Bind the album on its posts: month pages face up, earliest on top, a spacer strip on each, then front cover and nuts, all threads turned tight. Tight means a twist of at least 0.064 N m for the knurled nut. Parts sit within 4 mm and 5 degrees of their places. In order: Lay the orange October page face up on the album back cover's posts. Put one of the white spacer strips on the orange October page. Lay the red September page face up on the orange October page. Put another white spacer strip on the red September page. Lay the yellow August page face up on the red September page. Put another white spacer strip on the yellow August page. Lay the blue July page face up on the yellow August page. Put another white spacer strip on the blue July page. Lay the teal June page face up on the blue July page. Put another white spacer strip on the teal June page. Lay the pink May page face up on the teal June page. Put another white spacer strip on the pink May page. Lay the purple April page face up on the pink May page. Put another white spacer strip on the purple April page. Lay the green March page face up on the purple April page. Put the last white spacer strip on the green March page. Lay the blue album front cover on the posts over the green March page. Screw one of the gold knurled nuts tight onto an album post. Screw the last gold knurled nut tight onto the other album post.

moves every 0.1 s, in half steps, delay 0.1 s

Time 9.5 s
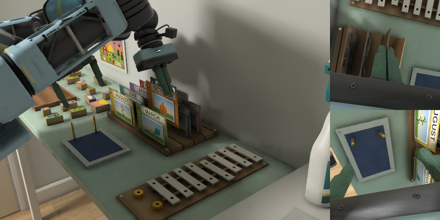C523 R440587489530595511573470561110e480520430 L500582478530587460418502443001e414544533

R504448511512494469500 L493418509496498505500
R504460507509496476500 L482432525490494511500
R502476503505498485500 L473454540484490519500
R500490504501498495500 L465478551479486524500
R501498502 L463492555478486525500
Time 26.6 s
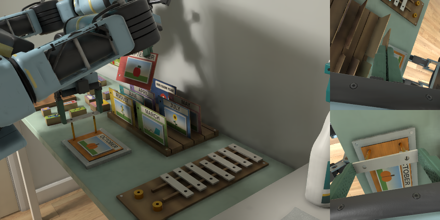C523 R435606490500600500581500559103e483532432 L487563498512580442435462434001e407540541

hold
hold
R500504500
R500508500
R500516500
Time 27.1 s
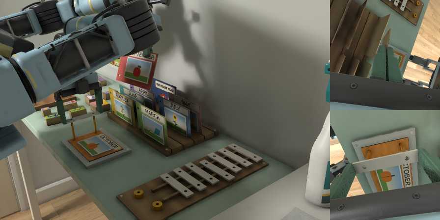C523 R435606490500600500581500558103e483532432 L487563498512580442435462434001e407540541

R500520500
R501516502
R501510502
R500506500
hold
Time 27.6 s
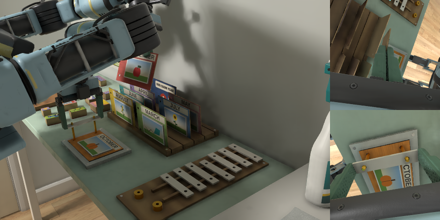C523 R435610490500600500581500558103e483534433 L487563498512580442435462434001e407540541

hold
hold
R500510500
R500520500
R500536500
